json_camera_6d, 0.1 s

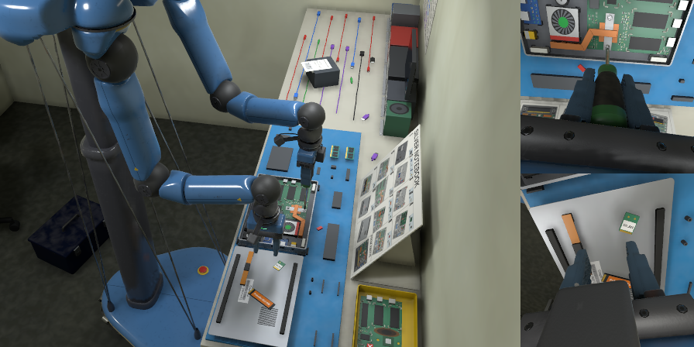R 17 206 1485, 1 74 67, 98 13 -16, 44. L 141 9 1609, 1 74 67, 30 -64 70, 30. Base. Camera 1259, -1 -74 -67
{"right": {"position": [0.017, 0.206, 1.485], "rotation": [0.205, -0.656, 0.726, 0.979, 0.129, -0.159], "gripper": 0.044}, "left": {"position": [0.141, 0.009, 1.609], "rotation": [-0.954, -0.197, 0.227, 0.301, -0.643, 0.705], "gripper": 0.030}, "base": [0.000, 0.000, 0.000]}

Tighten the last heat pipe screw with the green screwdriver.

{"right": {"position": [0.017, 0.206, 1.485], "rotation": [0.205, -0.656, 0.727, 0.979, 0.129, -0.159], "gripper": 0.044}, "left": {"position": [0.140, 0.009, 1.610], "rotation": [-0.978, 0.144, -0.150, -0.208, -0.655, 0.726], "gripper": 0.020}, "base": [0.000, 0.000, 0.000]}
